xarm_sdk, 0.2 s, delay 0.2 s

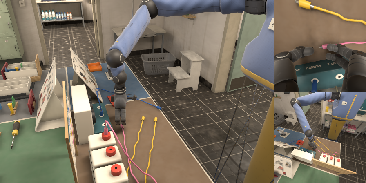R 701 -363 37, 0 1 -100, 29 96 0, 34, tips 0 -29 159, 15 28 160, -15 28 160. Base. Camera 900 581 764, -26 -83 -49, -96 29 0
arm.set_servo_cartesian([700.8, -363.0, 37.1, 179.8, -0.4, 163.2])
arm.set_gripper_position(193)
arm.move_thumb(0.0, -29.4, 158.7)
arm.move_index(15.2, 27.6, 160.1)
arm.move_middle(-15.2, 27.5, 159.8)
base.move(0.0, 0.0, 0.0)

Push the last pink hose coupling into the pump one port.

arm.set_servo_cartesian([696.6, -362.3, 7.9, 179.7, -0.2, 163.2])
arm.set_gripper_position(195)
arm.move_index(15.2, 27.7, 160.2)
arm.move_middle(-15.2, 27.8, 159.8)
